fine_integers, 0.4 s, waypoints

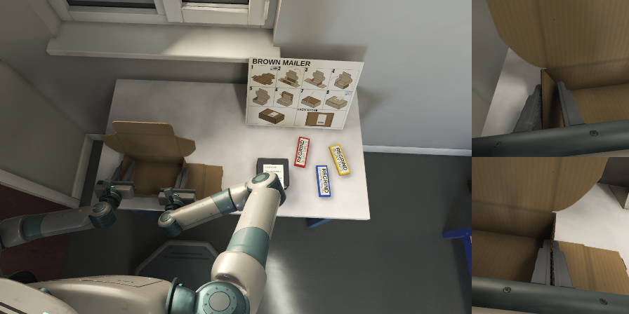R 510 -47 828, 86 0 -51, 0 -100 0, 2. L 522 174 848, 85 0 -53, 0 -100 1, 27. Base. Camera 177 -262 1969, 33 1 -94, 4 -100 0
50966,-4724,82815,27320,28,15494,233,52152,17390,84829,27384,165,15193,2667,0,0,0

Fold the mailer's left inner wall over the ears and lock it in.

50860,-4681,82757,27425,194,15469,6,52425,17519,84414,27467,101,15276,2600,-10,16,0
